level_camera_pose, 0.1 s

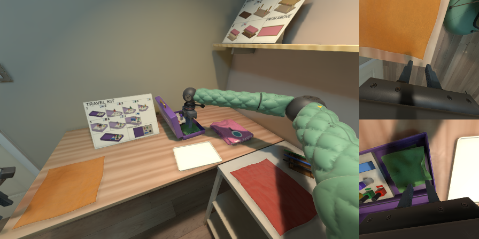R 62 460 657, 0 100 1, 41 1 -91, 32. L -564 448 164, -1 100 1, 33 1 -95, 33. Base. Camera 544, 0 54 84, 100 0 0
R515615414500600501541501409032 L359612291499600501533501405033 B500500500

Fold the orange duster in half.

R516614401500600500541500409032 L360615289499600500533500405033
